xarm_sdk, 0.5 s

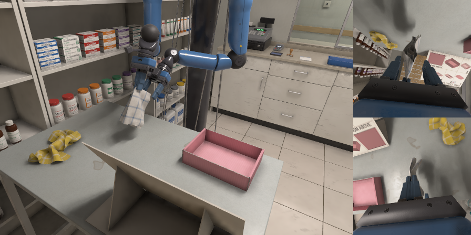R 473 -17 1066, 44 3 -90, -5 -100 -6, 3. L 410 -11 1013, 78 -6 -62, 4 100 -5, 58. Base. Camera 1174 551 1439, -76 -41 -50, -50 87 4
right.set_servo_cartesian([472.8, -16.8, 1066.5, -176.4, -26.2, -4.2])
right.set_gripper_position(23)
left.set_servo_cartesian([410.4, -10.8, 1013.2, -175.2, 51.6, -178.7])
left.set_gripper_position(523)
base.move(0.0, 0.0, 0.0)

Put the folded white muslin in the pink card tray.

right.set_servo_cartesian([472.9, -16.9, 1066.5, -176.3, -26.2, -4.2])
right.set_gripper_position(0)
left.set_servo_cartesian([425.5, -12.2, 996.8, -175.2, 51.6, -178.7])
base.move(0.0, -0.1, 0.0)
